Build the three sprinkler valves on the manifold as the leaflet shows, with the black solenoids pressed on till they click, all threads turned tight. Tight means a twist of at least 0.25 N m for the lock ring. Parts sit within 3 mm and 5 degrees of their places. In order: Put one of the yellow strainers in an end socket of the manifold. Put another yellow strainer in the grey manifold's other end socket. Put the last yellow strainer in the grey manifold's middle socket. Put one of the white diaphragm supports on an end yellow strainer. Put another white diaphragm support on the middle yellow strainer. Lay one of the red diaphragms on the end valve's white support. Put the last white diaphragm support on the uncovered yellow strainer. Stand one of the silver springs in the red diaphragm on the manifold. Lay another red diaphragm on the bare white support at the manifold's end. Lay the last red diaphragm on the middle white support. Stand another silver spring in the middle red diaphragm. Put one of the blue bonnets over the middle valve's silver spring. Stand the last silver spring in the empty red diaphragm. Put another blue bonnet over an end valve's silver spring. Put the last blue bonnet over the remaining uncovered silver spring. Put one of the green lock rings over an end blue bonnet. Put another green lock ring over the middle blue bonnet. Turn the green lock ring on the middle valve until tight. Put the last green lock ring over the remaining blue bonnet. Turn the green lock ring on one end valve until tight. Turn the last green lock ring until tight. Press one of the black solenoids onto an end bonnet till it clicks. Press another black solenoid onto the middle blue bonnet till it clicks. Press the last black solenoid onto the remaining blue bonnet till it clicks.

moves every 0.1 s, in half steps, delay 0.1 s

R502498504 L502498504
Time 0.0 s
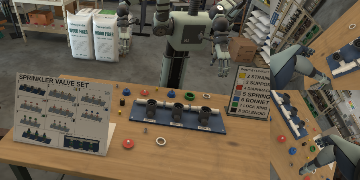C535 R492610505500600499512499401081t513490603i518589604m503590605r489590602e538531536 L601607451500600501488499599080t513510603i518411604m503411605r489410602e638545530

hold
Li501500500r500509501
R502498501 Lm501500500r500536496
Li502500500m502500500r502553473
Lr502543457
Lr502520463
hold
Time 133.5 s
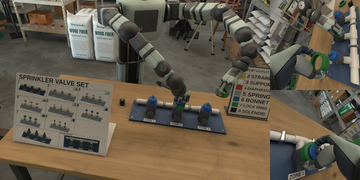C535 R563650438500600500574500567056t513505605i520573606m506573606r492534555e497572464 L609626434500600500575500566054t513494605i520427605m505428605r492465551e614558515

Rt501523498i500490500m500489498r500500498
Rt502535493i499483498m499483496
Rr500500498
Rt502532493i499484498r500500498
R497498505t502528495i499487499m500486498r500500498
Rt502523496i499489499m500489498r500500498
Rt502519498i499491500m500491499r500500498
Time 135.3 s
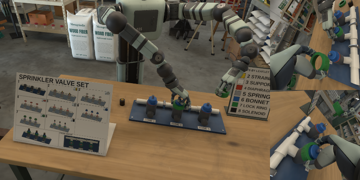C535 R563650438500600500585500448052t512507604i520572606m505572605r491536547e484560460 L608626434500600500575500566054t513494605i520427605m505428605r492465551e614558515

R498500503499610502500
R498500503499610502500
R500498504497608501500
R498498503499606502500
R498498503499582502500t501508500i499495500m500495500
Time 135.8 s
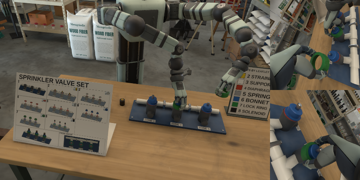C535 R563650438500600500502500400052t513507605i520572606m505572606r491536547e508568472 L608626434500600500575500566054t513494605i520427605m505428605r492465551e614558515

R497498505498540499500t500501500i500501500m500501500e549514539
R497496505t501500500
Rt501499500i500501500
R496498502502476501500t501499500m500500499e481498481
R497500501502436501500t500498500i500501500m500501500
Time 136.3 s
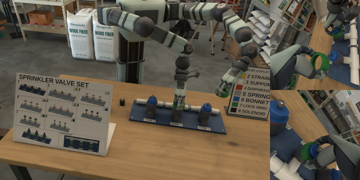C535 R563650439500600500492500400056t513506605i520575606m505575605r491536547e511568474 L608626434500600500575500566054t513494605i520427605m505428605r492465551e613558515

R497500501500406500500t500495500i500504500m500504500
R494498501501396498500t500494500i500506500m500505500r500499504
R493498503503392499500i500504500r500499505e404476453
R496498502501392498500i500501500m500501500r500500505
R499500502502392497500t499499500i500499500r501499505
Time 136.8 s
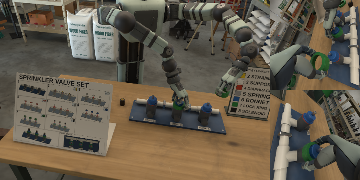C535 R563650439499600500576500435067t513500605i520580606m505579605r491535551e488560462 L608626434500600500575500566054t513494605i520427605m505428605r492465551e614558515

R499500502502390497500 Lt501495500
R498498499501390498500
R497498498501390498500r500500501
R498498499501394498500t500502500i500498500m500497500
R497496501501404498500t500506500i500495500m500495500
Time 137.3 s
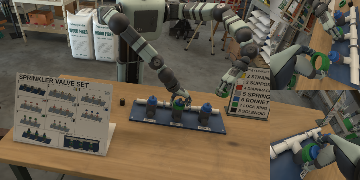C535 R563650439500600500595500531066t512500605i520579606m505578605r492534555e488564461 L608626434500600500575500566054t514494605i520427605m505428606r492465551e614558515

R497498501503416499500t500504500i500492500
R496498502502448501500t500504500i500497500m500495500
R497498505500480500500t500504500i500497500m500495500
Ri500499500m500498500
Rt501517499i500492500m500493499r500500499
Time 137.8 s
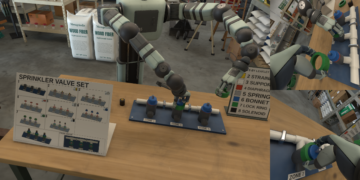C535 R563650438501600500574500567055t513504605i520572606m505572606r492534555e497572464 L608626434500600500575500566054t514494605i520427605m505428606r492465551e614558515

R495498504500506500500t502531495i499486499m500487497r500500497
R497498505500536500500t502535493i499483498m500484496
R497498505500570500500t503533493i498483497m500483496
R497498505500590500500t503529495i498485498m500486497r500500498e443460479
R497498505499602502500t504525496i499488499m500488498r500500498 Lt499495500i500501500m500504499
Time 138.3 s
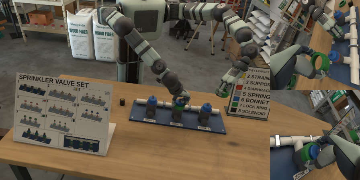C535 R563650439501600500596499528051t511507605i520570605m504571605r492534552e488564461 L608626434500600500575500566054t514494605i520427605m505428606r492465551e614558515

R497500505499608502500t504520497i499491499m501491498r500500498
R497500505499610502500t504516499i499492500m501492499r500500498
R497500505499610502500t504513499i499493499m501493499r500500498e515496507
R497500505497608501500t504509500i499494500m500494500r500501498
R497500505497608501500t503507500i499495500m500495500
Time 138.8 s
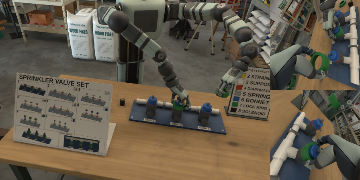C535 R563650438500600500575500434053t512507604i520572605m505572605r492534549e487560461 L608626434500600500575500566054t513494605i520427605m505428605r492465551e614558515

R498498503499610502500t503509500i499493500m500493499 Lt499494500
R498498503499610502500t502513499i498491499m500491498r500501499
R498498503497608501500t502518498i498489499m500489498
R497498505497586501500t501510500i499494500m500494500
R496496507500544500500t500501500i501500500m500500501r500499501
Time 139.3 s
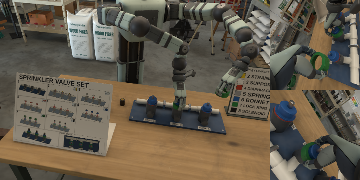C535 R563651438500600500490500400052t513507605i520572605m504572605r492536547e512569475 L609626434500600500575500566054t512494605i520427605m505428605r492465551e614558515

R497496505500512500500t500499500i501501500m500501500
Ri500501500m500501500
R496498502500480500500t501499500
R496500502500436500500t501498500i500501500m500501500
R496500502501404498500t500495500i500504500m501504499
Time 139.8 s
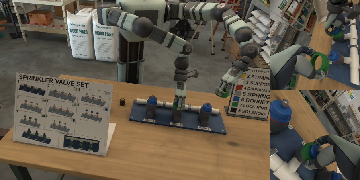C535 R563650439499600499507500400057t513505605i520574605m504575606r492535548e507567471 L609626434500600500575500566054t512494605i520427605m505428605r492465551e614558515

R493498503503394499500t500494500i500505500m501505499r500499503
R494498501503392499500r500499505
R499498502501392498500t500498500r500499505
R499498502501390498500r500500504e439502477
R499498502502390497500
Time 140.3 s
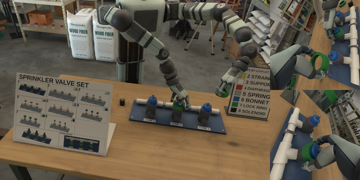C535 R563650439499600500588501452067t513499605i520579605m505579605r492533554e486559461 L608626434500600500575500566054t512494605i520427605m505428605r492465551e614558515

R498498499502390497500 Lt501494500i500502500r500500499
R498498499501390498500r500500501
R497498501501394498500t499503500i499497500m500496500
R497496501501404498500t500504500i499495500m500495500
R497498501502416501500t500504500i500495500m500495500
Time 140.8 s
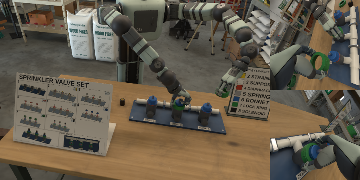C535 R563650438501600500588500547062t513502605i520577605m505576605r492534555e491567462 L608626434500600500575500566054t513494605i520427605m505428605r492465550e614558515

R498498503502446501500t500504500i500495500m500495500
Rt500504500i500495500m500495500 Lt500495500i500501500r500500501
Rt500502500i500499500m500499500
Rt500513500i500495500m500495500r500500499
R495498504500504500500t501527497i499488499m500489498r500500497
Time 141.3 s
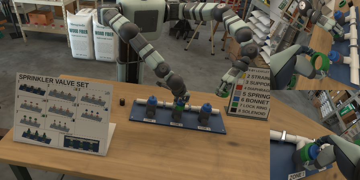C535 R563650439500600500575500566054t513505605i520572605m505572605r492534555e497573465 L608626434500600500575500566054t513494605i520427605m505428605r492465551e614558515

R495498504500534500500t502535494i499484499m500484497
R497500505500570500500t502531495i499486499m500486497
R497500505500592500500t503530494i499485498m500485497r500500498
R497500505499602502500t503527495i499487498m500486497r500500498e448468485
R498500503499606502500t504525496i499488499m500487498r500500498
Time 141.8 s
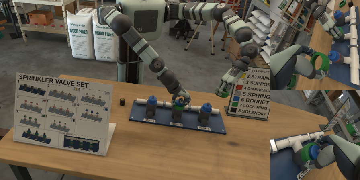C535 R563650439500600500600500508051t511507605i520570605m505571605r492534551e485562460 L608626434500600500575500566054t513494605i520427605m505428605r492465551e614558515

R496500502499608502500t505522497i498490499m499489498r500500498
R495500504499610502500t505517499i498492500m499491499r500500498
R497500505499608502500t504513499i499493499m500493499r500500498
R497500505499608502500t502510500i499494500m500494500r500501498
R497500505499608502500i499493500m500493499e589534535
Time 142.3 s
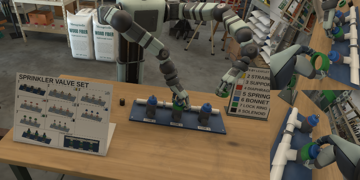C535 R563650438500600500560500420052t514507605i520572605m505572605r492534548e492560463 L608626434500600500575500566054t513494605i520427605m505428605r492465551e614558515

R498498503499610502500m500492499
R498500503498610503500t501514498i499490499m500490498r500501499
R497498505499586502500t500508500i500495500m500495500e595538570
R498496508500542500500t500501500i500501500m500501500r500499500
Rt500499500i500501500m500501500r500499501
